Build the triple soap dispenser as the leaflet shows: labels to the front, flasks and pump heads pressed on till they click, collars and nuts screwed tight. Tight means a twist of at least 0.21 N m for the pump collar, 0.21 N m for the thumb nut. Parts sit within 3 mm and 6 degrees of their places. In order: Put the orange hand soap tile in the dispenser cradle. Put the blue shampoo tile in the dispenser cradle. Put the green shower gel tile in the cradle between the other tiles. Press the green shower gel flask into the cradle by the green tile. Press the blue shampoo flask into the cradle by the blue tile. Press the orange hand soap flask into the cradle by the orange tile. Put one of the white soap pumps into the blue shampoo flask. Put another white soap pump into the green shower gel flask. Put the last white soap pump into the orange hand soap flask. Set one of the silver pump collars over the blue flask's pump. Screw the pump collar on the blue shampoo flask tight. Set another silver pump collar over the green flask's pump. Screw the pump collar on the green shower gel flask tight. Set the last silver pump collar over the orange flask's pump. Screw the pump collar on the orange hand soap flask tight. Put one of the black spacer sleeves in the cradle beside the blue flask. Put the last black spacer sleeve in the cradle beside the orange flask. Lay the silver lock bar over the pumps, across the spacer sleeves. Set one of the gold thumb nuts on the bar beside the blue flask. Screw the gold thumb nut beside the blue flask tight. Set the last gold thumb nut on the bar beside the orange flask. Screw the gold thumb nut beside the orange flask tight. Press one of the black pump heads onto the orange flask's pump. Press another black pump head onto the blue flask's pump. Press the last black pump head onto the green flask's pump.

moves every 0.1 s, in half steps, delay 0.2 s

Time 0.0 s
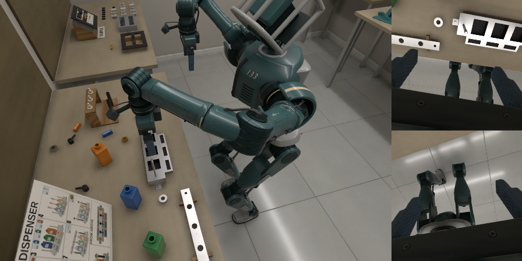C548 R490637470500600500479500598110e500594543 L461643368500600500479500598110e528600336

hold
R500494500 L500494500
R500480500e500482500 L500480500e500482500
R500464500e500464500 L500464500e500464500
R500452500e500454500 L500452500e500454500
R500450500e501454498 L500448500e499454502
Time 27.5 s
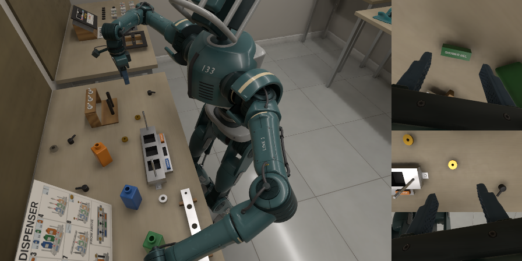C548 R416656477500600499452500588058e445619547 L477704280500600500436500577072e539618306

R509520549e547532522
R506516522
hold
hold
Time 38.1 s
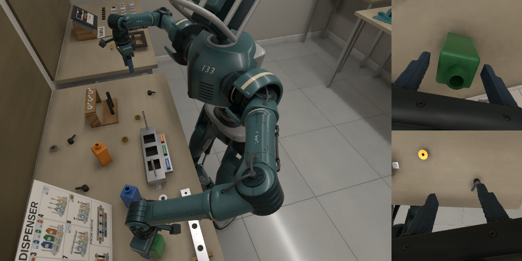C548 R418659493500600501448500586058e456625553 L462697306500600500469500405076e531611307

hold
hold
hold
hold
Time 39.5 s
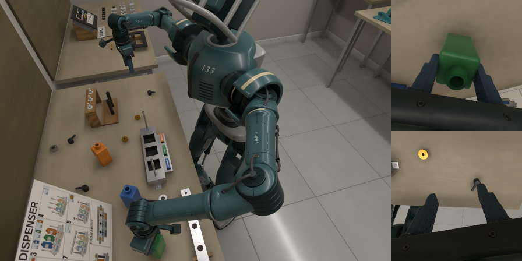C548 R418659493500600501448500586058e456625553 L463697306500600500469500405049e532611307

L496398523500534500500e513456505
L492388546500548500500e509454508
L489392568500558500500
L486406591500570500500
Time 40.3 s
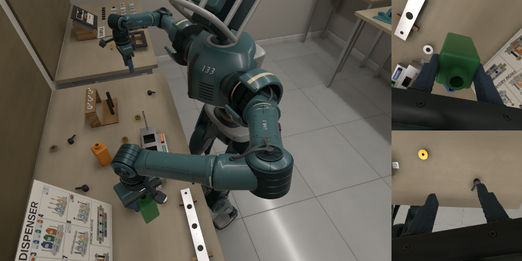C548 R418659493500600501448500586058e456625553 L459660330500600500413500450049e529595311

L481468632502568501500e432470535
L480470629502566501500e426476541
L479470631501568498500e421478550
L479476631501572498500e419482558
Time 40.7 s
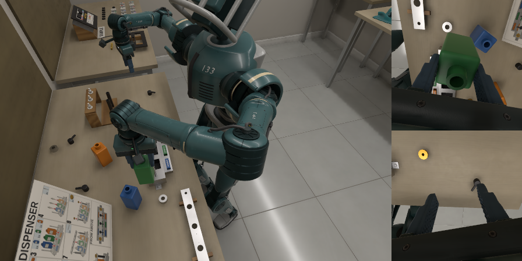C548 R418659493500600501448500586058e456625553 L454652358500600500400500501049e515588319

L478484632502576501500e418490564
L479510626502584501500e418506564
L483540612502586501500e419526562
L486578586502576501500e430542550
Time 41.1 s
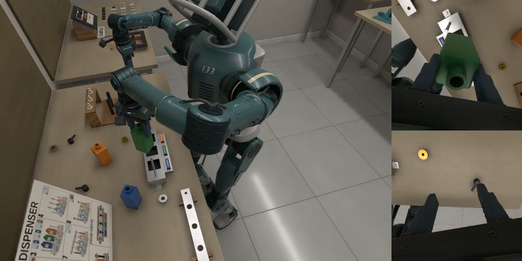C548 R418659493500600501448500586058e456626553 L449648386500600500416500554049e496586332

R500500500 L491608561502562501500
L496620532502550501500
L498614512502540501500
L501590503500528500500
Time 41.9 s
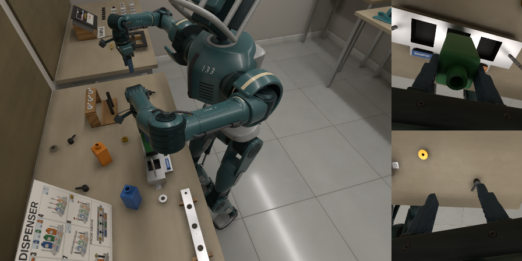C548 R418659493500600501448500586058e456625553 L447684404500600500473500596049e481606341

hold
hold
L501514498499500502500
L501528498497500501500
L501534498
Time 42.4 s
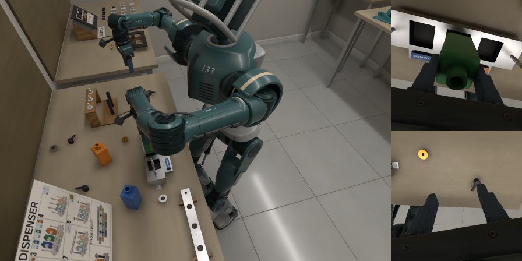C548 R418659493500600501448500586058e456625553 L447685404500600500473500596049e481607341

L500534500
L500534500
L500530500
L500520500
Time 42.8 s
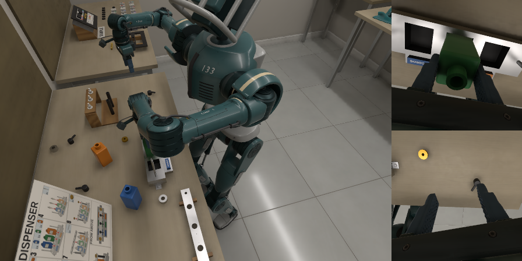C548 R418659493500600501448500586058e456625553 L447692404500600499473501596049e479611343

hold
hold
L500510500
L500516500
L501524498
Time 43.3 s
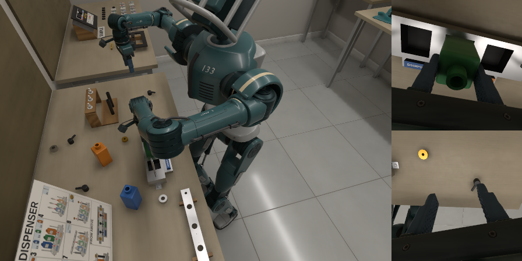C548 R418659493500600501448500586058e456625553 L447695404500600499473501596049e479612343

L501530498
L501532498
hold
hold
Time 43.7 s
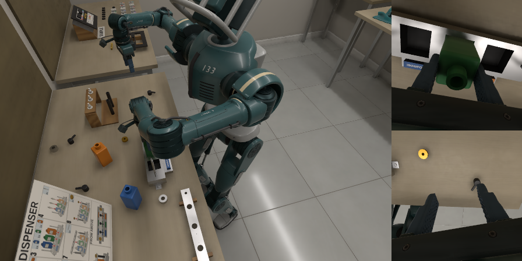C548 R418658493500600501448500586058e456625553 L447695404500600499473501596049e479613343

L501516498e498500503
L501504498500502500511
L501502498
hold
L500498500
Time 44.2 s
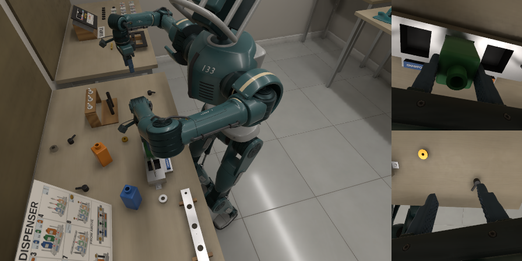C548 R418659493501600501448500586058e456625553 L447695404500600499474501596055e479612343

hold
hold
hold
L500478500
L500452500500498500500
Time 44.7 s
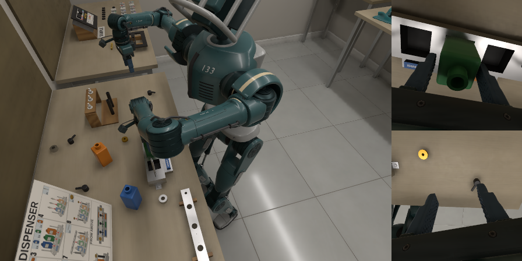C548 R418658493500600501448500586058e456625553 L447695404500600499474501597060e479612343

L499428497500494500500
L498412492500488500516
L491410458500470500500
L483420419500450500500
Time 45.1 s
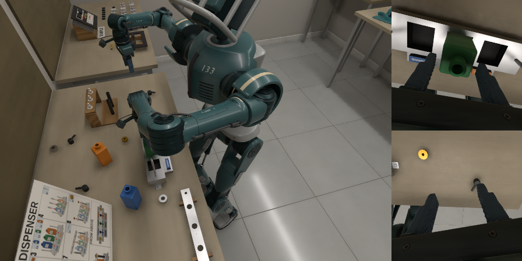C548 R418659493500600501448500586058e456625553 L447683403500600499471501596060e482604341

L476450388500436500500
L472484370500428500500e556490445
L471508364501428498500e555502448
L470520366501432498500
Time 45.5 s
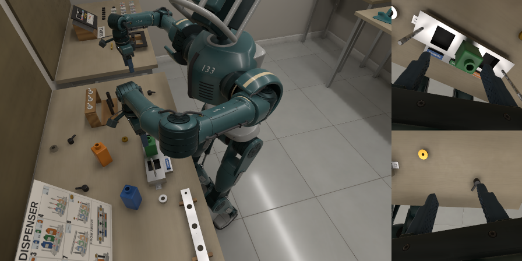C548 R418659493500600501448500586058e456625553 L443669385499600499437500578076e493598329

L473530372500434500500
L477536386498442499500
L483538419498460499500
L491536456499480502500
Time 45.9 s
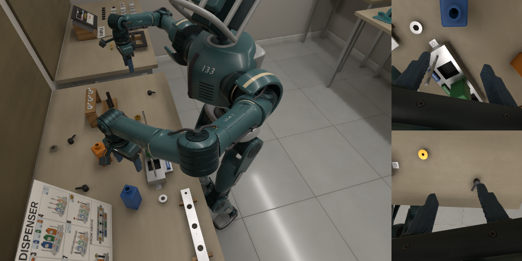C548 R418658493500600501448500586058e456625553 L437674357500600500407500537076e502602321

L496524482
hold
hold
hold
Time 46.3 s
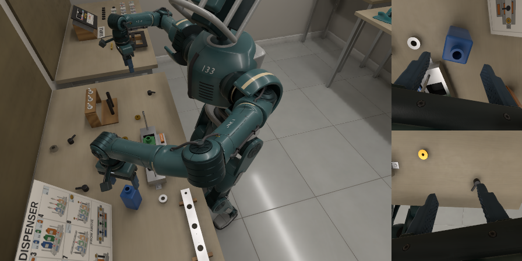C548 R418659493500600501448500586058e456625553 L436680348500600500403500523076e502605320

hold
L499516502
L499532502
L498542499
L498544499500502500500
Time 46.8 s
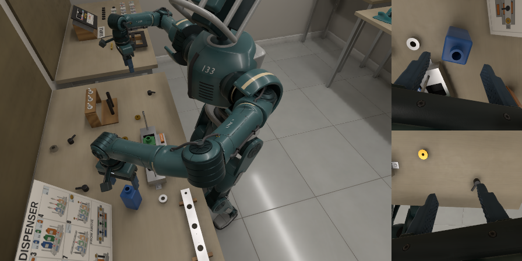C548 R418659493500600501448500586058e456625553 L436682348500600500403500524076e502607320

L500546500
L502544501
L500538500e490510506
L500532500e490510506
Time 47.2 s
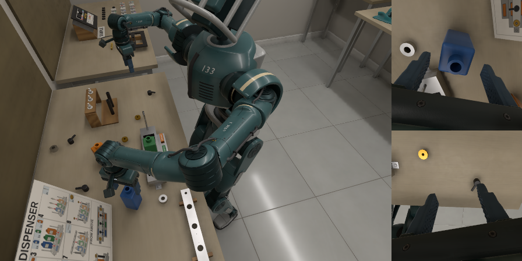C548 R418659493500600501448500586058e456625553 L435692348500600500403500525076e500612320

L500518500
hold
L500500500
L500500500500500500466
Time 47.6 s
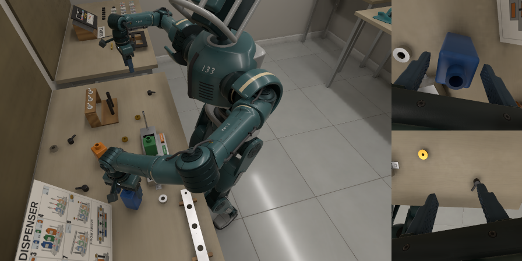C548 R418659493500600501448500586058e456625553 L435697348500600500403500525076e499613321

hold
hold
hold
hold
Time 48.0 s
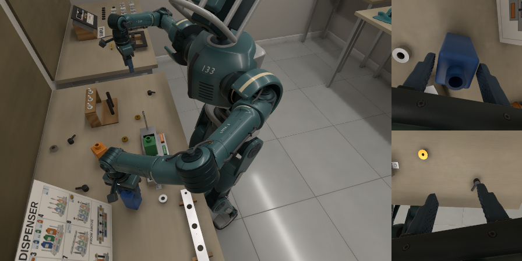C548 R418659493500600501448500586058e456625553 L435697348500600500403500525053e499613321

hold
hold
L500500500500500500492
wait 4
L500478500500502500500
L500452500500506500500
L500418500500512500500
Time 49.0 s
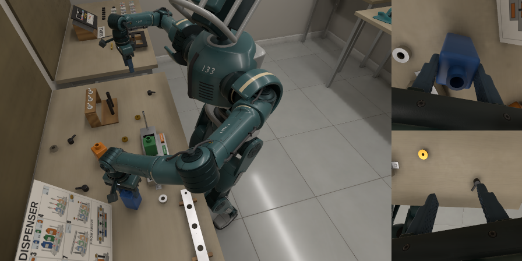C548 R418659493500600501448500586058e456625553 L435697348500600500403500525049e499613321

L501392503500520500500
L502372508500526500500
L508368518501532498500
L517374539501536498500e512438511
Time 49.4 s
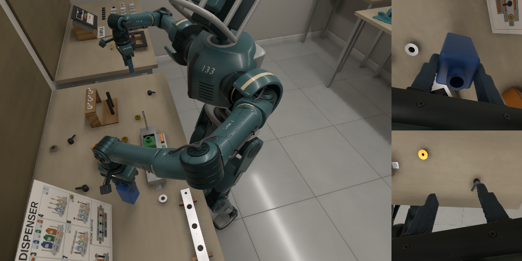C548 R418659493500600501448500586058e456625553 L435677348499600500407500536050e503603320

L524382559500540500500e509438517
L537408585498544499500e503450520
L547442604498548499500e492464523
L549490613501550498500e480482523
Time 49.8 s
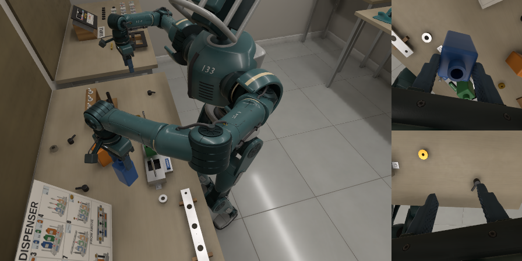C548 R418659493500600501448500586058e456625553 L439651358499600500420500560049e505591323

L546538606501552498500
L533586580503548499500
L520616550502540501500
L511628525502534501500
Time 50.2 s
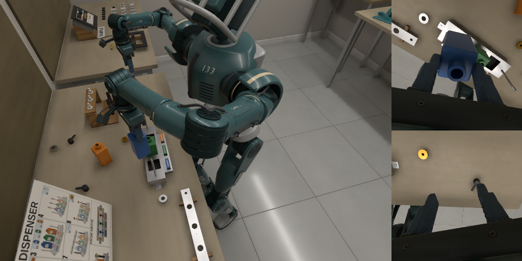C548 R418659493500600501448500586058e456625553 L449652381500600499448501586049e499591327

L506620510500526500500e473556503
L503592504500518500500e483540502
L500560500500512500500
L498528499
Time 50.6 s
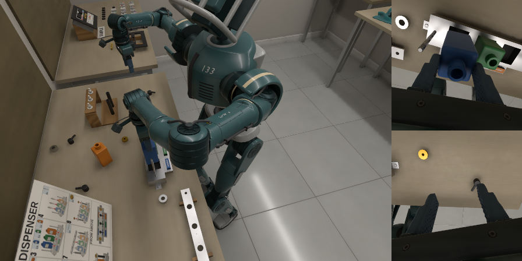C548 R418659493500600501448500586058e456626553 L451678386500600499469501595049e493603328

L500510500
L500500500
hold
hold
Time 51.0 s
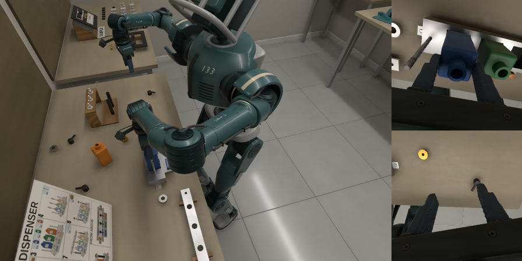C548 R418659493500600501448500586058e456626553 L451684386500600499473501596049e492605328

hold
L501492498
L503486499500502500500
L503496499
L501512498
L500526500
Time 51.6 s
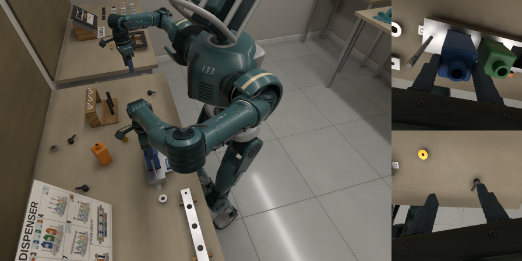C548 R418659493500600501448500586058e456626553 L452682386500600499473501596049e493604328

L500532500
L500534500
L500528500
L500516500
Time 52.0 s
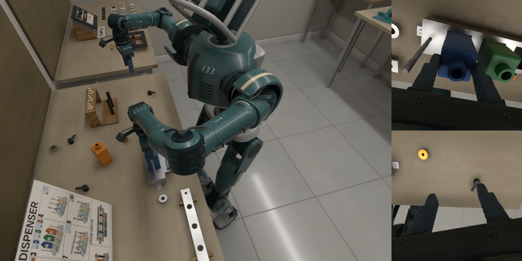C548 R418659493500600501448500586058e456626553 L452688386500600499473501596049e491608328

L500506500
L500502500
hold
L500504500
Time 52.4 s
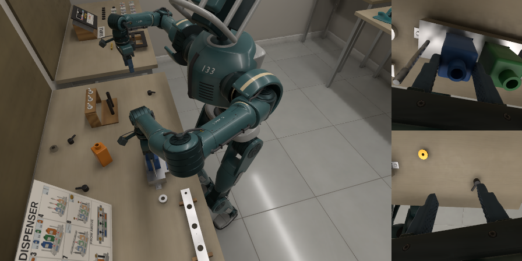C548 R418659493500600501448500586058e456626553 L452691386500600499473501596049e491609328

L500510500
L500516500
L500524500
L500530500
L500530500502500501500
hold
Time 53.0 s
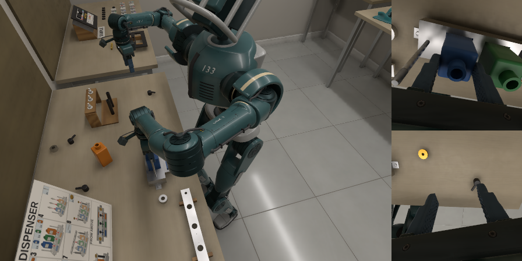C548 R418658493500600500448500586058e456625553 L452691386500600499473501596049e491609328

R497500498500500500500
R497500498
L500526500
L500516500
L500504500500500500511
L500502500
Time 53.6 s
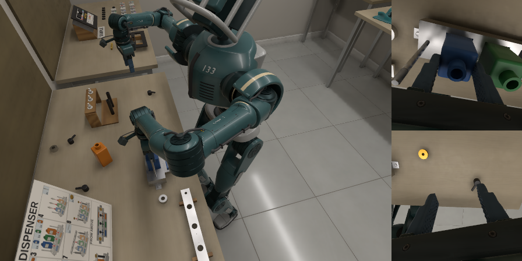C548 R418659493500600500448500586058e456626553 L452691386500600499473501596049e491609328

L500500500
hold
hold
hold
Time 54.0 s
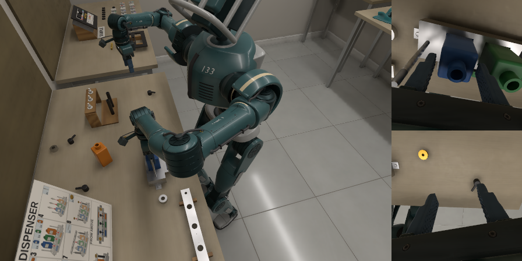C548 R418658493500600500448500586058e456626553 L452691386500600499473501596060e491609328

R497504489500514500518 L500478500
R493506475500534500500 L500452500
R490508457500556500500 L502422497500498500500e516454495
R487510442498576499500 L507400492501496498500e529440489
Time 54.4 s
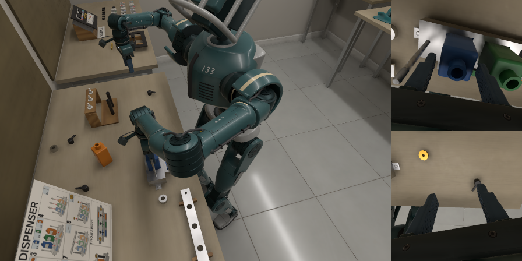C548 R417659491500600500455500589065e453624552 L452688386499600499473501596060e492607328

R484510431498588499500 L523386476501494498500
R484512427500596500500 L542386457500494500500
R483512424500598500500 L567408434500492500500
R482512426498598499500 L585436419501488498500
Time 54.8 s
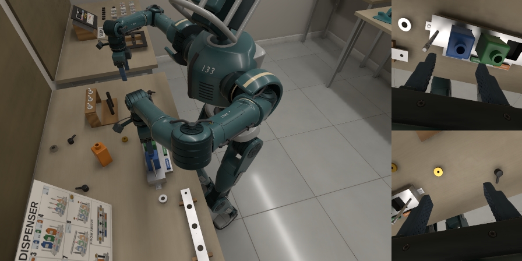C548 R414661479500600500510500599076e441617545 L455666382500600499470500595060e503594323

R481512427498598499500e444468445 L591464407501488498500e635504440
R481512427500598500500 L593484401500490500500e646518449
R482510426500598500500 L588498396500490500500e648536462
R484512427500600500500 L584500387499490497500e650550474
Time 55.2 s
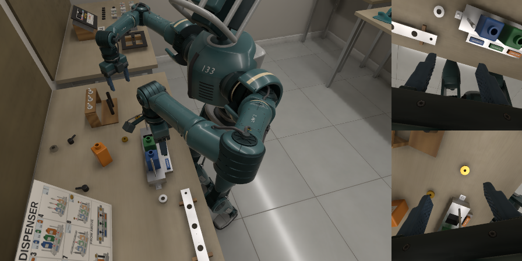C548 R410664463501600500574499568076e428611533 L473653365499600500463499593060e531594311

R482512426500598500500 L585502382499492497500e647562491
R482512426499598502500 L591502384499492497500e650568507
R482512426499598502500 L603504390498490499500
R481512427500598500500 L613508398498488499500
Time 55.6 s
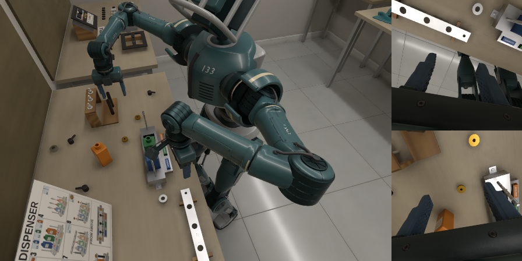C548 R406666446501600500600499502076e418606518 L491653341499600501457499590060e563607309

R481512427498598499500 L613514414499490497500
R483512428497598501500 L603520432499490497500
R484512431499598502500e483486428 L575528457
R484512434500598500500 L546530480
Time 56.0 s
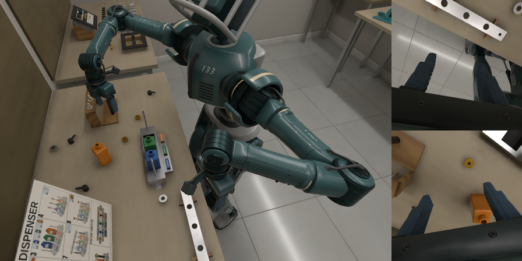C548 R402669431501600500575499434076e412605502 L515654322499600501450499587060e589624320

R483512440500596500500 L521522491
R484514443500598500500
R486514448500598500500
R489514450498596499500 L500500500500498500500
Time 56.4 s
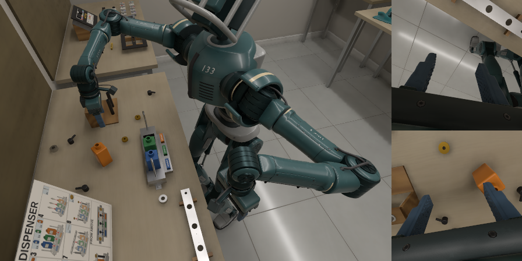C548 R399672417500600500513500401076e410604488 L523659318500600500449499586060e595628324

R487518446499584502500
R484524443499570502500
R488530452500552500500
R493532468500534500500e502512460
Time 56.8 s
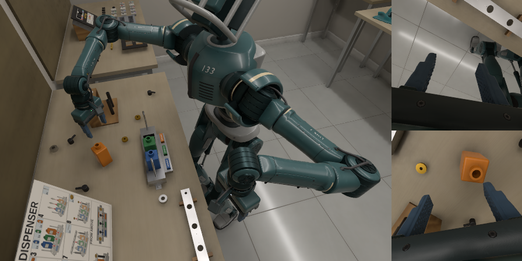C548 R396675405500600500450500413076e410605475 L523659318500600500448500585060e595627324

R495522484500518500500e503504479
hold
hold
hold
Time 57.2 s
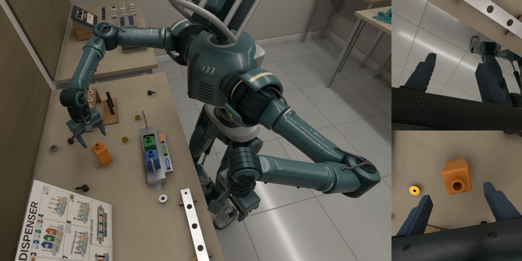C548 R395681399501600501432501427076e410607469 L523659318500600500448500585060e595628324

R500516500499500502500
R500532500
R499542502500502500500
R499542502
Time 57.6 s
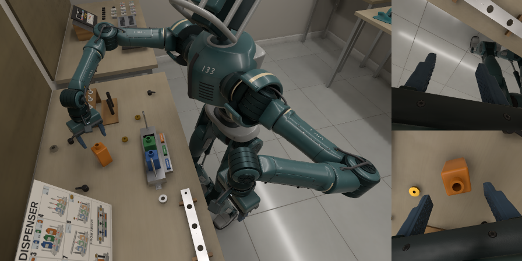C548 R395683399500600500432500427076e410609469 L523659318500600500448500585060e595628324

R500544500
R500542500
R500540500
R500534500
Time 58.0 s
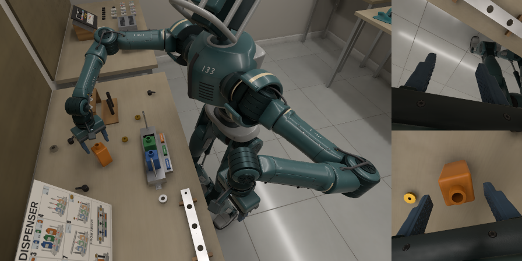C548 R395692399500600500431500428076e410613468 L523659318500600500448500585060e595628324

R500520500
hold
hold
R500500500500500500466
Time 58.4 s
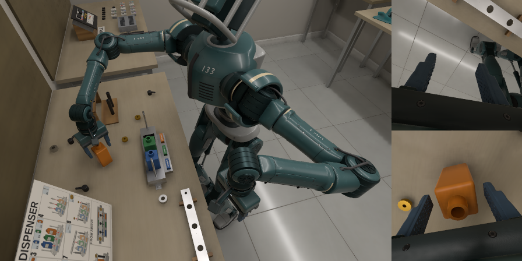C548 R395698399500600500431500428076e410616467 L523659318500600500448500585060e594628324

hold
hold
hold
hold
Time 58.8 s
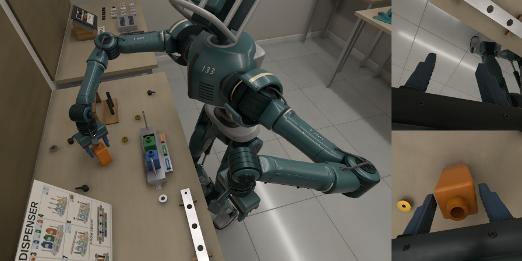C548 R395698399500600500431500428055e410616467 L523659318500600500448500585060e595628324

hold
hold
R500500500500500500492
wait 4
R500480500500490500500
R502456501500476500500
R505430503500450500500
